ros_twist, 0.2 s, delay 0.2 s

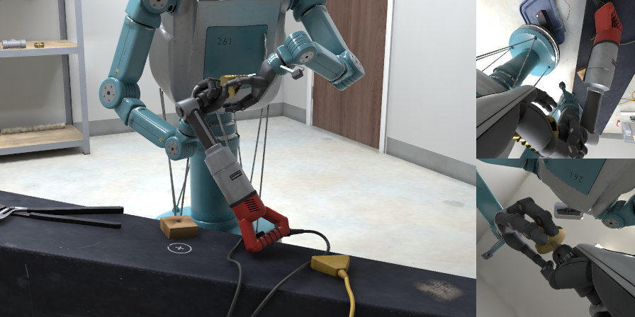R 427 -175 814, 87 17 46, -48 14 87, 0, tips 41 59 104, 20 40 82, 5 37 79. L 390 -129 783, -8 -98 -17, 59 -18 79, 80, tips 15 1 124, 21 -94 125, 4 -94 125. Camera 1961 -900 1101, -86 43 -27, 45 89 0

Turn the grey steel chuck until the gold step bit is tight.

right_twist: {linear: {x: 0.000, y: 0.000, z: 0.000}, angular: {x: 0.00, y: 0.00, z: 0.00}}
right_gripper: {position: 0.000}
right_thumb: {thumb_x: 0.000, thumb_y: 0.000, thumb_z: 0.000}
right_index: {index_x: 0.000, index_y: 0.000, index_z: 0.000}
right_middle: {middle_x: 0.000, middle_y: 0.000, middle_z: 0.000}
left_twist: {linear: {x: -0.015, y: 0.058, z: 0.061}, angular: {x: -0.06, y: 0.16, z: 0.04}}
left_gripper: {position: 0.080}
left_thumb: {thumb_x: 0.000, thumb_y: 0.000, thumb_z: 0.000}
left_index: {index_x: 0.000, index_y: 0.000, index_z: 0.000}
left_middle: {middle_x: 0.000, middle_y: 0.000, middle_z: 0.000}
